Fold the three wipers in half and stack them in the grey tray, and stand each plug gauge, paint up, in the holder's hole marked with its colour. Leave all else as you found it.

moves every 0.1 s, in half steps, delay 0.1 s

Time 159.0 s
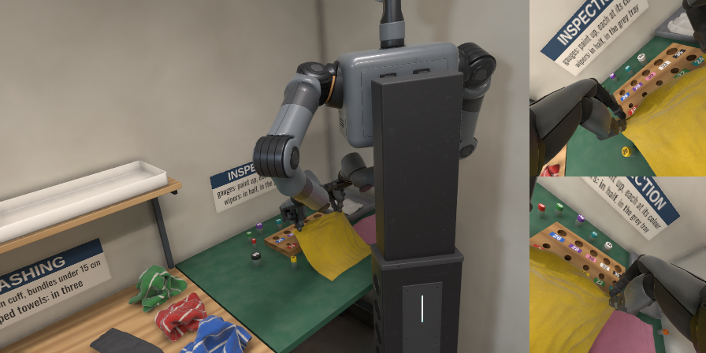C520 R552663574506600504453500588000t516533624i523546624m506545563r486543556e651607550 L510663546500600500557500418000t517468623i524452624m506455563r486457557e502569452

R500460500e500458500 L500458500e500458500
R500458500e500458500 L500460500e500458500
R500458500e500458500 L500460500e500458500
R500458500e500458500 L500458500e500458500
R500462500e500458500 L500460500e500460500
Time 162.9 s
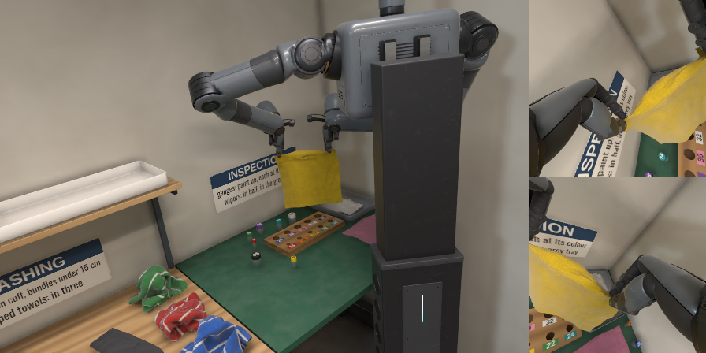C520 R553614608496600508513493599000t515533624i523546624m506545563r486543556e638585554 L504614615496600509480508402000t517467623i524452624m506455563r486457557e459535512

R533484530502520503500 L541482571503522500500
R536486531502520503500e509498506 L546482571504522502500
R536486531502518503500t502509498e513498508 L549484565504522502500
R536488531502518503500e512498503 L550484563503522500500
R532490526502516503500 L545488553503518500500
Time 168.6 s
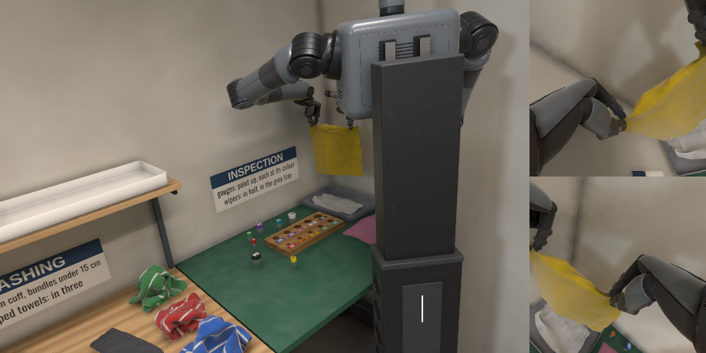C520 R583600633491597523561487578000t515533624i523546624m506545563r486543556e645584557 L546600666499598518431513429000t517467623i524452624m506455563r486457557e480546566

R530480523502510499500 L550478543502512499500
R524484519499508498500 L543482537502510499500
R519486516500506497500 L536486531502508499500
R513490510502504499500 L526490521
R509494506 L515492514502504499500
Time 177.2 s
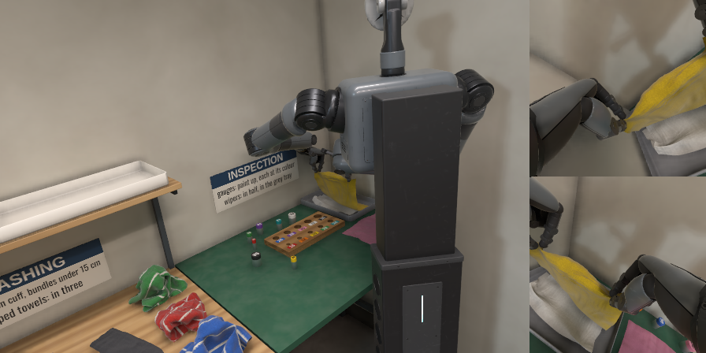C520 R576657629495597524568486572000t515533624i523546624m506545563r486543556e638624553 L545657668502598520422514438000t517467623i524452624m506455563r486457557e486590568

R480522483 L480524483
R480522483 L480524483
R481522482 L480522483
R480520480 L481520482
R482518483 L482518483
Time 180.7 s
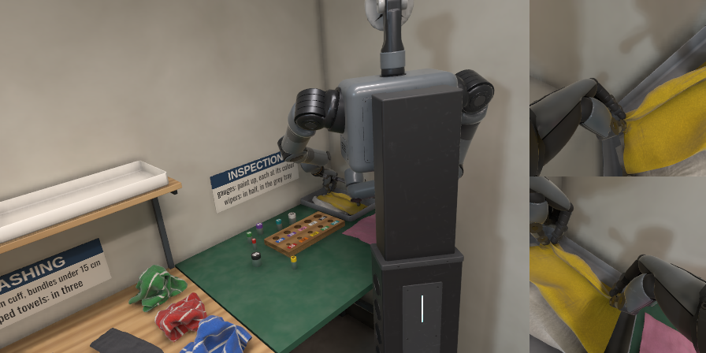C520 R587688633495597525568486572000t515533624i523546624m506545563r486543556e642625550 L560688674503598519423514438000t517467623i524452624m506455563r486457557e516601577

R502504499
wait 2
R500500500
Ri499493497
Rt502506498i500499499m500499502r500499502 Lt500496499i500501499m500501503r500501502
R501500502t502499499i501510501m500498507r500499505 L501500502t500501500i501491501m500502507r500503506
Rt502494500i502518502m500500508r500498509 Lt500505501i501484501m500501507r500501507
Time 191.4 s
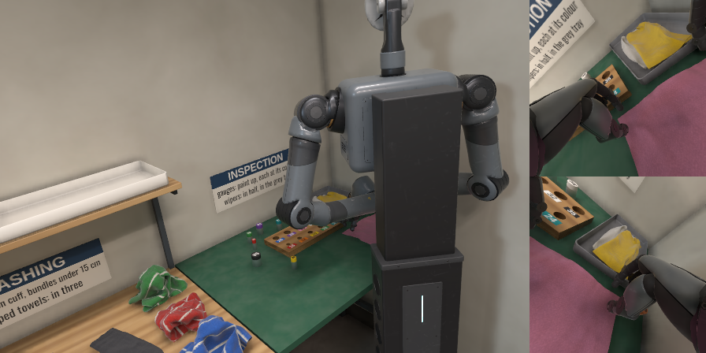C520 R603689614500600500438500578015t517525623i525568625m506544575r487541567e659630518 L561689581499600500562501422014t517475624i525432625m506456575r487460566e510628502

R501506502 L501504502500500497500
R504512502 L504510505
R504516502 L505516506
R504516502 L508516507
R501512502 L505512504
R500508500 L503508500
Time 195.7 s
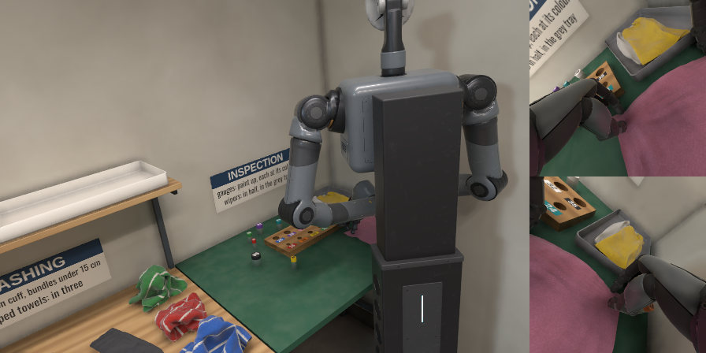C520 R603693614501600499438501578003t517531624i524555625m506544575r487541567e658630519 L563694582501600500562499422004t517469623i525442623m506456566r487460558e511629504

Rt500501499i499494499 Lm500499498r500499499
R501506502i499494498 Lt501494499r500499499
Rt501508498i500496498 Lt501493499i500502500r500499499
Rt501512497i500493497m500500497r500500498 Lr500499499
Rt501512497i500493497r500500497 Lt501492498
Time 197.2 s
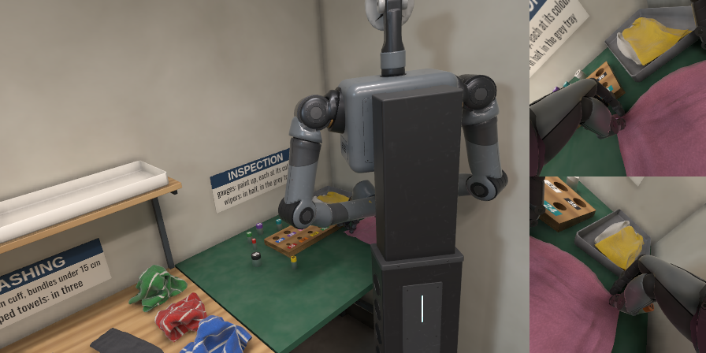C520 R603693614501600500438501578000t517534623i524550624m506544565r487542558e658630519 L562694582501600500562499422000t517464622i524446623m506455563r486457556e511629504

hold
Rr500501499
Li500501500
R500502500 L500500500
R500496500 L500494500
R499486498 L497486500498502501500
R498474497500502500500 L497476500i500502499
R496464495 L496464498501502502500
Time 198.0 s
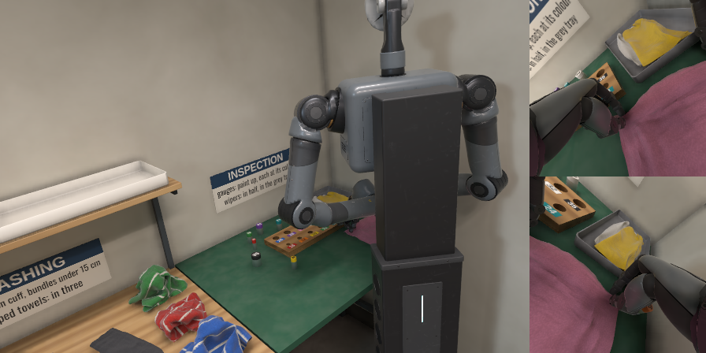C520 R603692614501600499438501578000t516535623i524549624m506545563r486543556e659630518 L562692582501600499562499422000t517462622i524446623m506455563r486457556e511629503

R494458495501504502500 L495458496501502502500t500497500
R495460496 L493460498500504500500
R495466496500504500500 L492466499
R495476496 L492476499500502500500t500497499
R496484498 L494486499i500503499
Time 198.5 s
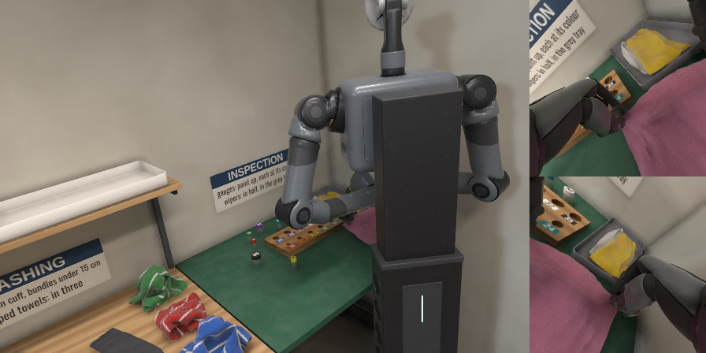C520 R602682613500600500440500580000t516535623i524549624m506545563r486543556e658630516 L561682582500600500560499420000t517461622i524446623m506455563r486457556e509627501

L497492500500502500500
R500498500
hold
hold
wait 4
R500492500500502500500 L500492500
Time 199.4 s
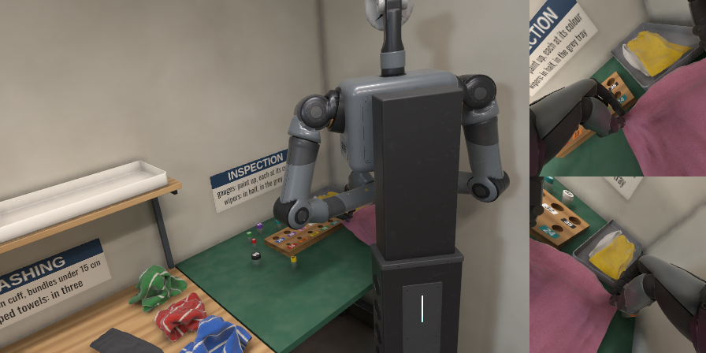C520 R601680612500600500440500580000t516535623i524549624m506545563r486543556e658630516 L560680582500600500559499419000t517461622i524446623m506455563r486457556e508627501

R500482500 L500482500e495500504
R499466498 L497468500501500502500e494498505
R499454498501500502500 L496454501502502503500
R498440501502502503500 L494440502501504502500
R498432501501504502500 L492432503501506502500
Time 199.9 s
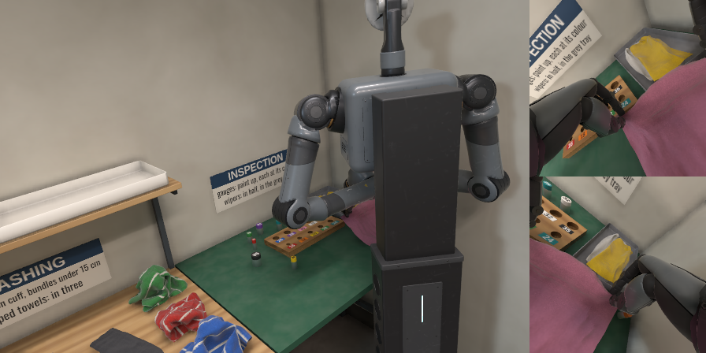C520 R601673612500600500441500581000t516535623i524549624m506545563r486543556e658630516 L559674582499600501559501419000t517461622i524446623m506455563r486457556e507627501

R498426501501504502500 L492426506502508503500
R497424500501506502500 L492424509504508502500e489500516
R496426501503508500500 L490426513504510502500
R497428502503508500500 L489428516501512502500
R497428502501510502500 L487428520501514502500e510504507
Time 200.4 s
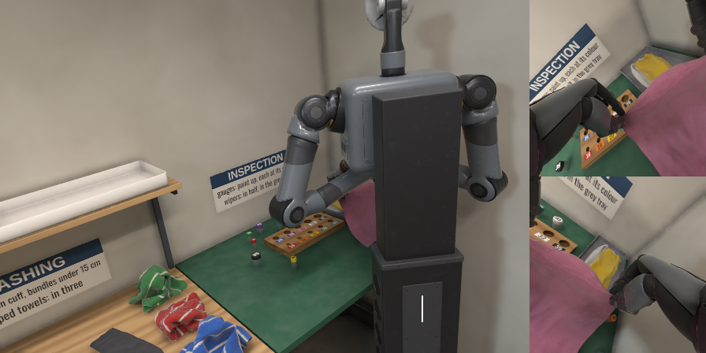C520 R600654613498600503446497584000t516535623i524549624m506545563r486543556e657631518 L557654584498600503553504415000t517461622i524446623m506455563r486457556e504626504

R496430505501514502500 L485430526504516502500e526508495
R496434505503516500500 L481434532504520502500e535510493
R495436506503518500500e501498537 L479436536504522502500e539512498
R493444508502522503500e502496539 L475444544504524502500e539512505
R493452510502526503500e486498531 L473452550502528503500e522510523
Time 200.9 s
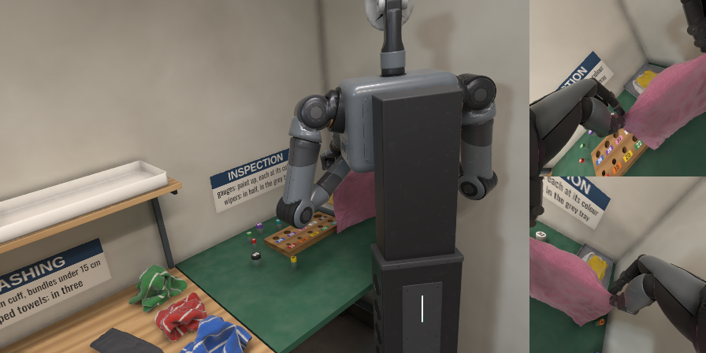C520 R599635614498600505457494590000t516535623i524549624m506545563r486543556e654631524 L553636591498600506538506408000t517461622i524446623m506455563r486457556e511629504

R491462512502528503500e486498531 L473462558502530503500
R490468513502528503500e498494537 L475468564502530503500
R491474514501528504500e505492539 L479472568504530505500
R492478513501528504500e501492537 L483476570504530505500
R494482515501530504500e490494533 L487480572502530503500
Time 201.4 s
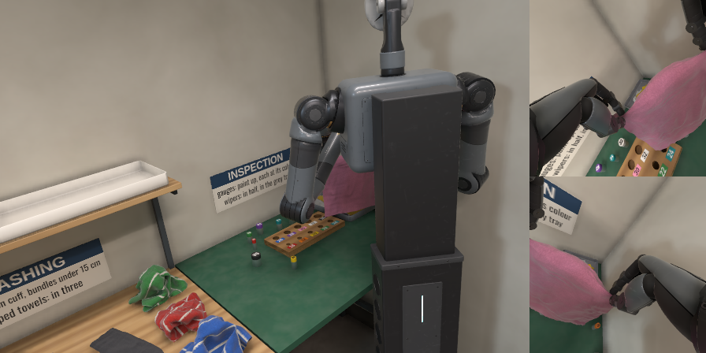C520 R597625617496600508482491598000t516535623i524549624m506545563r486543556e653630534 L546625607497600508511508401000t517461622i524446623m506455563r486457556e512630516

R491484514501530504500e489494531 L489484571502530503500
R489488516502528506500e495490534 L489488571504532505500
R489492516502528506500e502488536 L491492572504532505500
R490496517501528504500e499488536 L497494572504530502500
R492496519501528504500e489490531 L501494574504530502500
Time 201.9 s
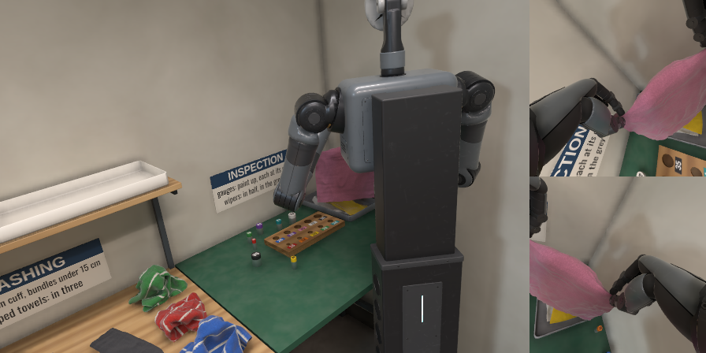C520 R594621621493599511509489599000t517535623i524549624m506545563r486543556e651627543 L543621627496599511482510402000t517461622i524446623m506455563r486457556e507627533

R493496520502528506500e489490528 L504496575504528502500
R493496520502526506500e494486532 L508498574502528503500
R493496520502526503500e499484536 L513498573502528503500
R494498519502524503500e498484534 L518498574503528500500
R497500522504526505500e489488526 L523500573503528500500
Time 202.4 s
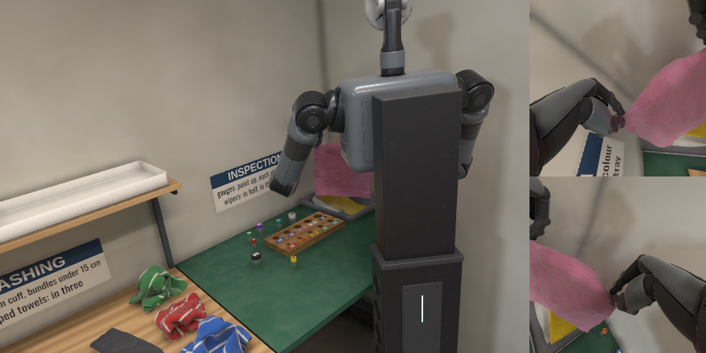C520 R592620627492599515535489593000t517535623i524549624m506545563r486543556e649624552 L544620647497599514456511411000t517461622i524446623m506455563r486457556e505620549

R497500522504526505500 L527500570504528502500
R500500523502524503500 L532502569504526502500
R505502524502524503500 L537504565504526502500
R510502527504522502500 L540504563504524502500
R515502526504520502500 L542506559504522502500
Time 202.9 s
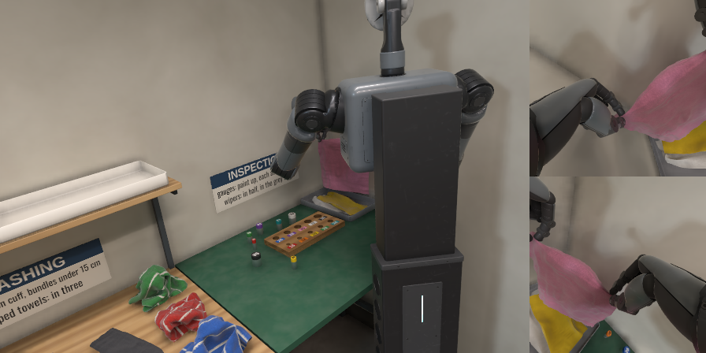C520 R592620633493598520556488582000t517535623i524550624m506545563r486543556e644622557 L552620667499599517434512425000t517461622i524446623m506455563r486457556e508610565

R515504524504518502500 L540506550503518500500
R513504520504514502500 L535504539503514500500
R508500514503508500500 L525502526503510500500
R505500506501506502500 L515502516503506500500
R501500502
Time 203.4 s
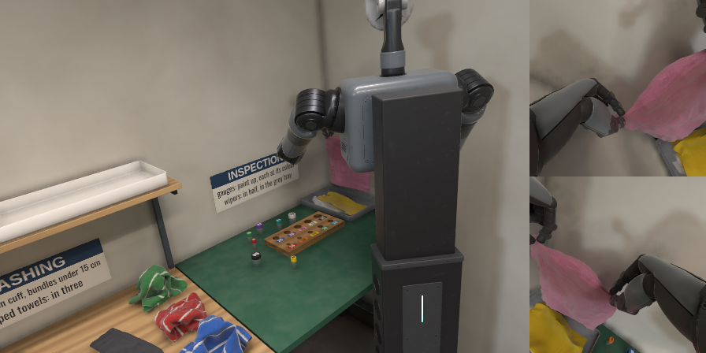C520 R596621640494597524567486573000t517535623i524550624m506545563r486543556e642620559 L561621679501598518423513437000t517461622i524446623m506455563r486457556e515602576

hold
R500500500
L500500500
hold
hold
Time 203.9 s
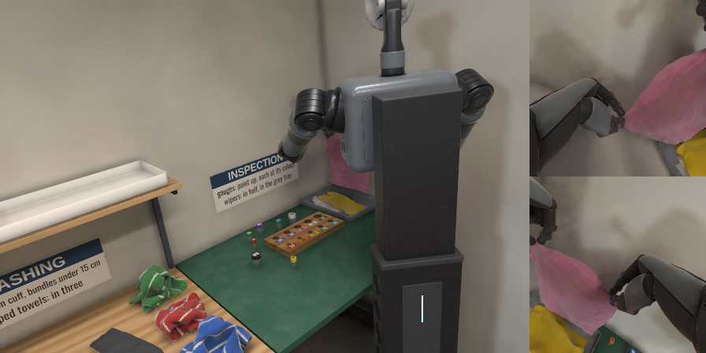C520 R596621640494597524569487571000t517535623i524550624m506545563r486543556e642620559 L562621680502598519423513438000t517461622i524446623m506455563r486457556e516601576

hold
hold
hold
hold
hold
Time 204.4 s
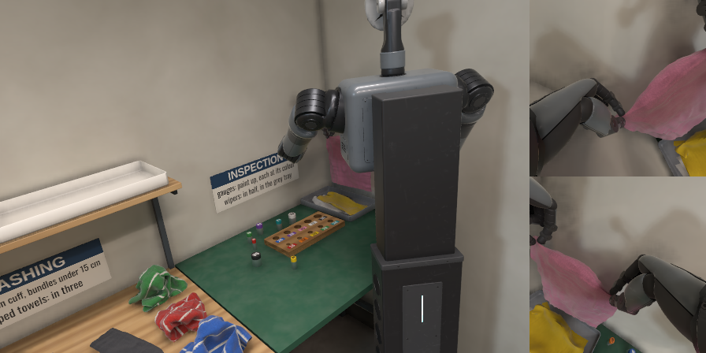C520 R596621640494597524569487571000t517535623i524550624m506545563r486543556e642620559 L562621680502598519423513438000t517461622i524446623m506455563r486457556e516601576

hold
hold
hold
hold
hold
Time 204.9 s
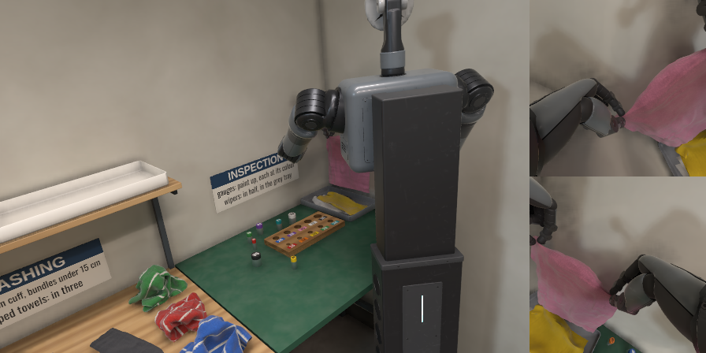C520 R596621640494597524569487571000t517535623i524550624m506545563r486543556e642620559 L562621680502598519423513438000t517461622i524446623m506455563r486457556e516601576

hold
hold
hold
hold
hold
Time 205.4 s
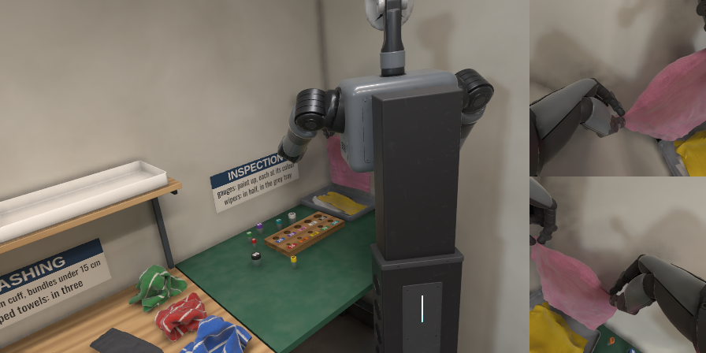C520 R596621640494597524569487571000t517535623i524550624m506545563r486543556e642620559 L562621680502598519423513438000t517461622i524446623m506455563r486457556e516601576

hold
hold
hold
hold
hold
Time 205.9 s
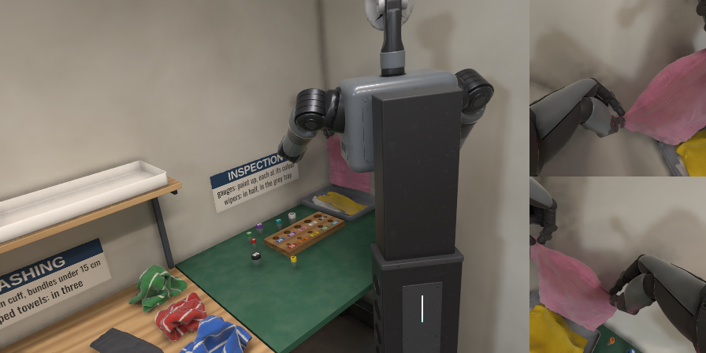C520 R596621640494597524569487571000t517535623i524550624m506545563r486543556e642620559 L562621680502598519423513438000t517461622i524446623m506455563r486457556e516601576

hold
hold
hold
hold
hold
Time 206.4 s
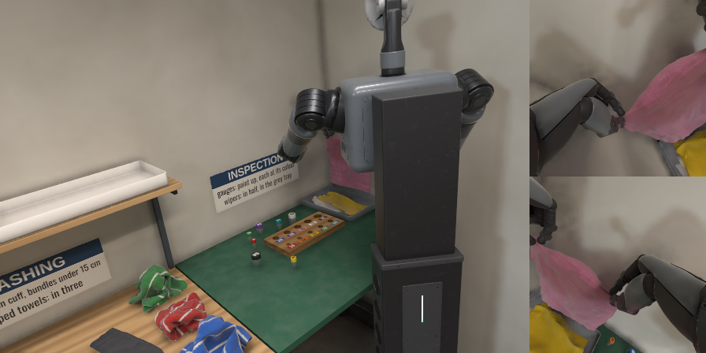C520 R596621640494597524569487571000t517535623i524550624m506545563r486543556e642620559 L562621680502598519423513438000t517461622i524446623m506455563r486457556e516601576

hold
hold
hold
hold
hold
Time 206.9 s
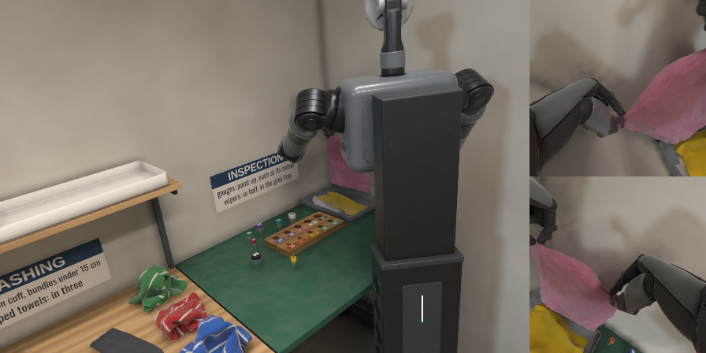C520 R596621640494597524569487571000t517535623i524550624m506545563r486543556e642620559 L562621680502598519423513438000t517461622i524446623m506455563r486457556e516601576

hold
hold
R502502499 L503504500
R502508499 L503508500
R500514500 L504514502500502500500
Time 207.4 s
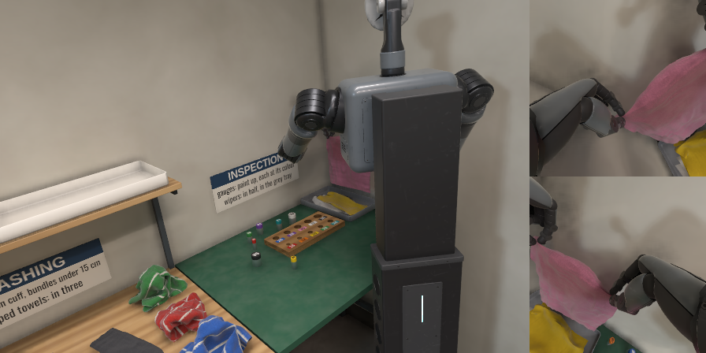C520 R596621640494597524569487571000t517535623i524550624m506545563r486543556e642621559 L562622680502598519423513438000t517461622i524446623m506455563r486457556e516601576

R499520498 L504520502
R500526497500498497500 L504526502
R500532497 L504532502502500499500
R499534498e513506490 L503534500
R498534497 L502534499
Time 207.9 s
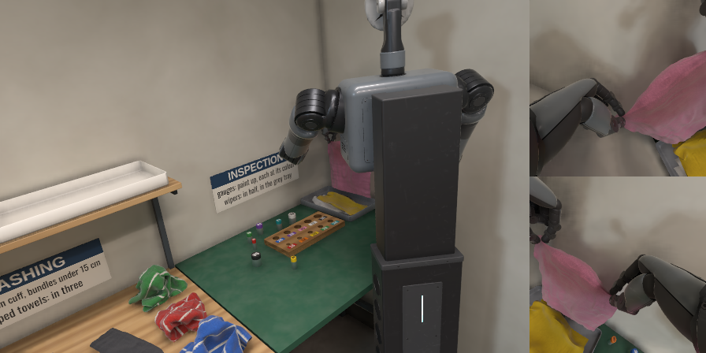C520 R596628640495597524568486572000t517535623i524550624m506545563r486543556e643622556 L564629681502598520422514439000t517461622i524446623m506455563r486457556e517602576

R496534495 L499532498
R495534494 L495532496
R491532492 L491532492
R487530490 L488530491
R486528488 L484526489
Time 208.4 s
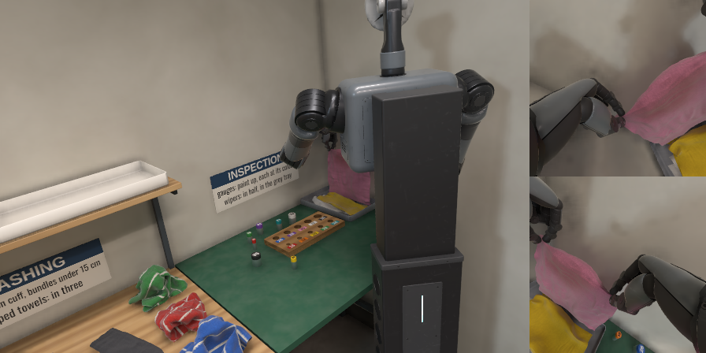C520 R594637638495597524568486572000t517535623i524550624m506545563r486543556e644624553 L562637679502598520422514439000t517461622i524446623m506455563r486457556e517606573

R485526486 L482526486
R481526484 L481524484
R481526484 L481526484
R481526484 L479526486
R482526483 L481526484
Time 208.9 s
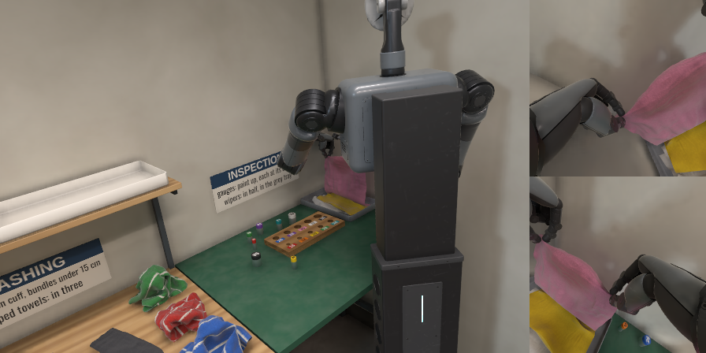C520 R589645635495597524568486572000t517535623i524550624m506545563r486543556e642625550 L557645676502598520422514439000t517461622i524446623m506455563r486457556e514609569

R484524485 L481524484
R481524484e496502495 L480524483
R481524484 L478524484
R481524484 L478526484
R481524484 L481524484
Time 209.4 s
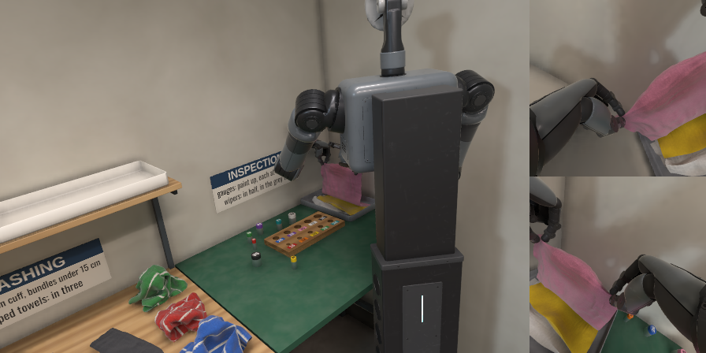C520 R584652631495597524568485572000t517535623i524550624m506545563r486543556e641626548 L552651671502598520422514439000t517461622i524446623m506455563r486457556e511613564

R480524483 L481524484
R480524483 L478524484
R481524484 L478524484
R480522483 L478524484
R478522481 L478522484
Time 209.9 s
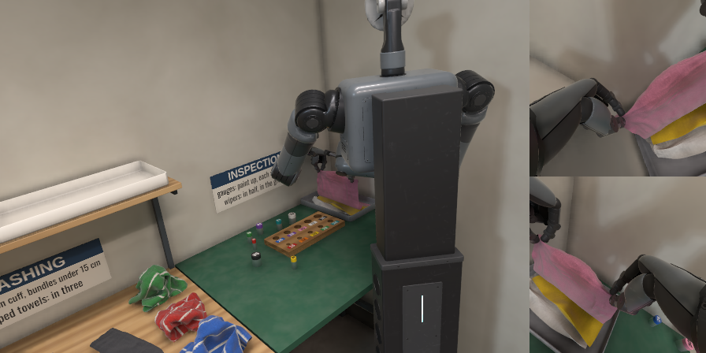C520 R579658626495597524568486572000t517535623i524550624m506545563r486543556e638627546 L546658667502598520422514439000t517461622i524446623m506455563r486457556e508615559

R480522483 L480522483
R480522483 L480522483
R478520481 L478522484
R480520483 L478520484
R481518484 L481518484
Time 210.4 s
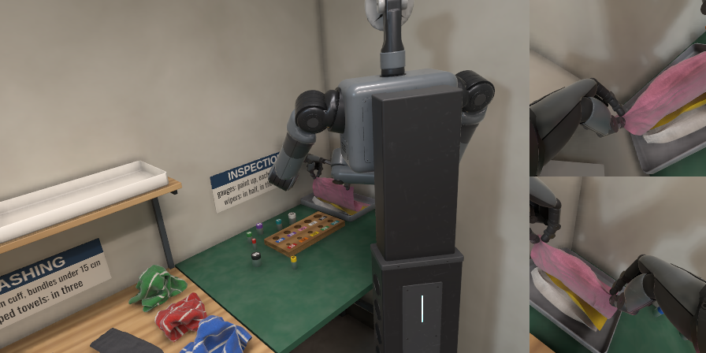C520 R573664622495597524568485572000t517535623i524550624m506545563r486543556e634627543 L540664663502598520422514439000t517461622i524446623m506455563r486457556e505617554

R485514486 L484514489
R490510490 L490508493
R494506495 L494506495
R498502497
hold
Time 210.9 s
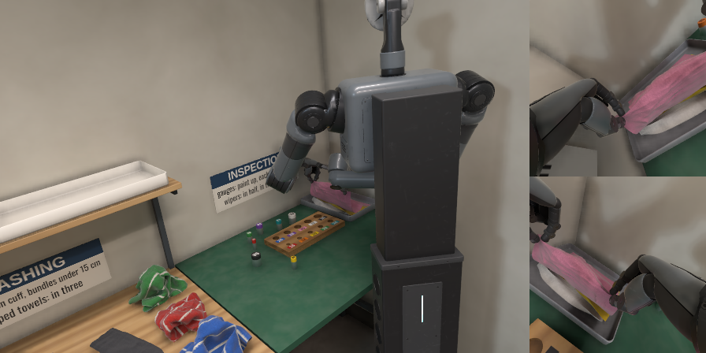C520 R570667619495597524568486572000t517535623i524550624m506545563r486543556e632628542 L537667660502598520422514439000t517461622i524446623m506455563r486457556e503618551

R500500500 L500500500
R500500500
hold
R503502500 L501502502
R505504504501500502500 L505504504
R508508507 L510508507500500497500
R511510512502500499500 L514512509
R515514514e513498510 L518516511500500497500
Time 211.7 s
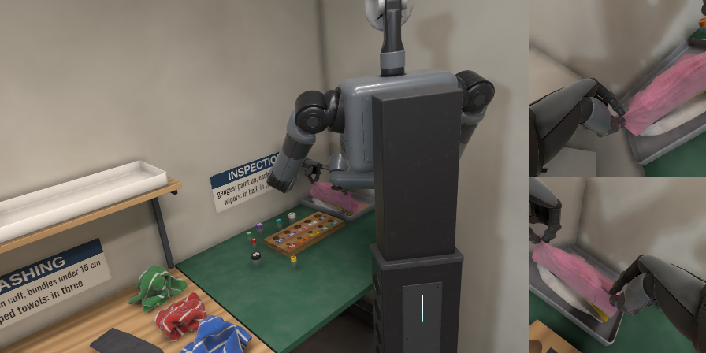C520 R570668620494597525568486572000t517535623i524550624m506545563r486543556e632628542 L538668661503598520422515439000t517461622i524446623m506455563r486457556e504618551

R519516516503500498500 L521516514503500498500
R523514518 L523514518503500498500
R523512518503500498500 L526512518503500498500
R523512518 L526512518
R523514518502500499500 L526512518502500499500
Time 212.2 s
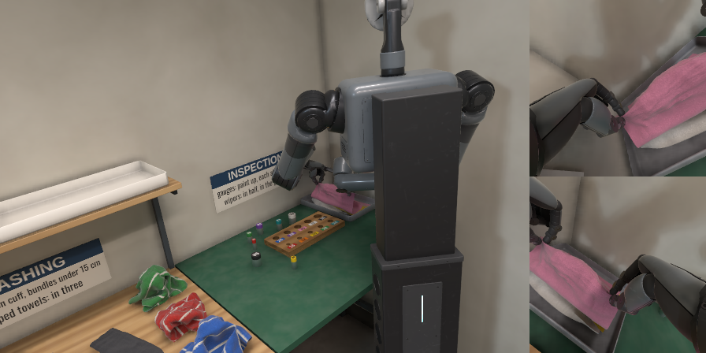C520 R576672624496596527568483572000t517535623i524550624m506545563r486543556e636627544 L544672665505597522423518439000t517461622i524446623m506455563r486457556e508618555

R523516518502500499500 L524514519
R523518518 L523516518502500499500
R522518516 L522518516
R519520516 L522520516
R519522516498500501500 L521522514498498501500
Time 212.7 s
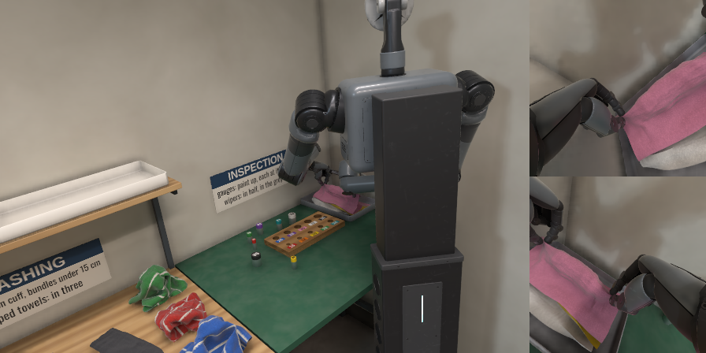C520 R582676629497596528567481571000t517535623i524550624m506545563r486543556e639627545 L551676670506597522423519439000t517461622i524446623m506455563r486457556e514616561

R518524514 L518526514
R514526512500500503500 L515526514500500503500
R513528510498500504500 L513526510498500504500
R509524508 L510524507498500504500
R506520505497500502500 L508520507498500504500
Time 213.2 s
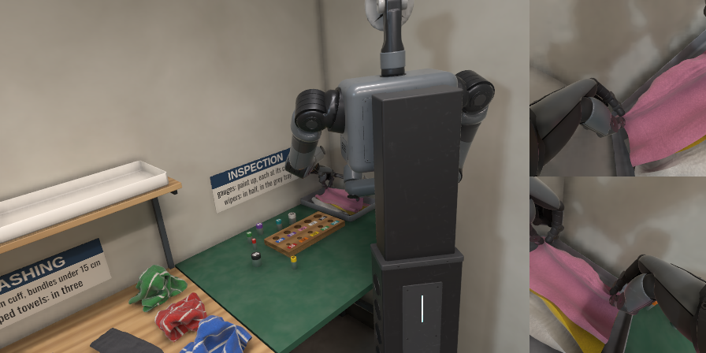C520 R586683633495596526568484572000t517535623i524550624m506545563r486543556e640627546 L555683674504598521423517438000t517461622i524446623m506455563r486457556e521612567

R504514502497500502500 L504514505
R503510500 L503508500498500501500
hold
L500500500
hold
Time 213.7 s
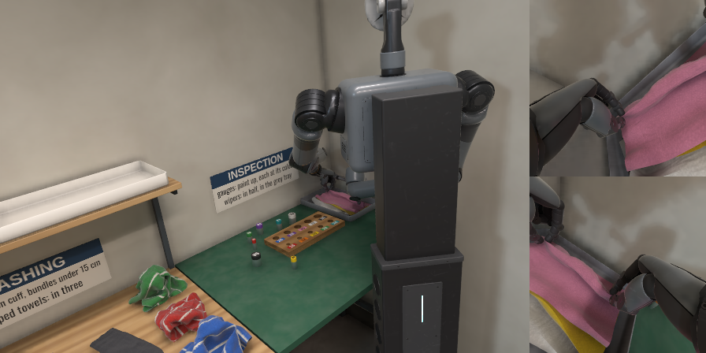C520 R587687633494597525568486572000t517535623i524550624m506545563r486543556e640627546 L556687674502598520423514438000t517461622i524446623m506455563r486457556e524610570

R500500500
hold
Rt501507498i500495498
Rt500502499i500501499m500499503r500499503 L500500500t500503500i500498500m500501503r500501503
R501500502t500495500i501511501m500498507r500498507 L501500502t500510501i501491502m500502507r500500506
R502500503t500491501i501516501m500500508r500499507 Lt500513501i501487502m500499508r500502509
R505502504m500500506r500499506 L504502502t500511501m500501508r500502507
R505502504m500500505r500499505 L505502504m500500505r500501504
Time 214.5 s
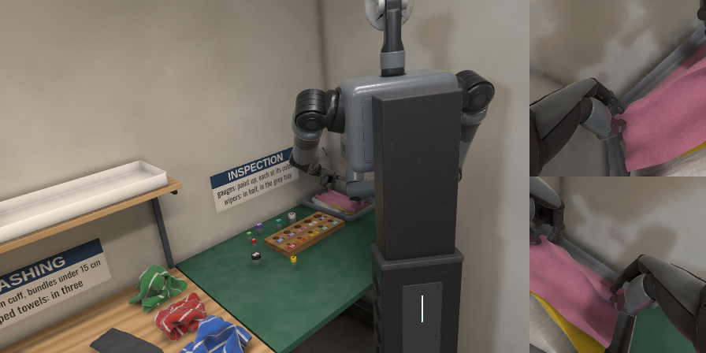C520 R588687634494597525568486572003t517532623i525558625m506543570r487541562e640627546 L556687675502598520423514438005t517469623i525438624m506456569r487458562e525610571

R505502504t500498500 L505502504m500501503r500500502
R505502504 L504500505r500500501
R504502502 L502500503
R501502502498500501500 L501502502
R501500502 L503502500
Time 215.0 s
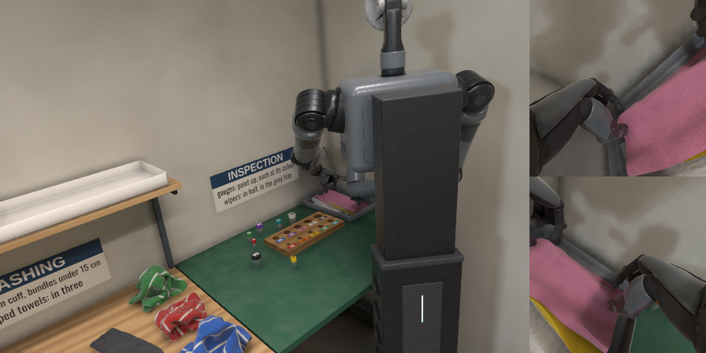C520 R589687635494597525568486572012t517527624i525566625m506543574r487540567e641627546 L557687676502598520423514438014t517475623i525433625m506456575r487460566e527608573

hold
hold
R502494499 L499494498
R502488499500502497500e505498506 L499488498498500501500
R500478497 L499478498
